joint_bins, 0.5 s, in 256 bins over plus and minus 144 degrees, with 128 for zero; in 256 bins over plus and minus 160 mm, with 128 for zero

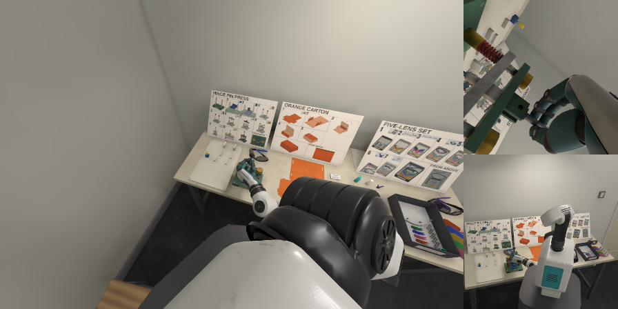R joints -38 29 101 -105 -39 45, 313 -405 172, 51 -86 3, 86 50 -5, 3, tips 14 37 124, 23 56 125, 6 55 125, -10 43 56, -22 42 51. Torso joints 454. Base. Head -41 51. Camera 46 -55 763, 47 -41 -78, -66 -75 0

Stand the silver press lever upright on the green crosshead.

128 128 127 127 128 129 0 128 128 128 128 128 128 128 128 128 128 128 128 128 128 128 128 128 128 128 128 128
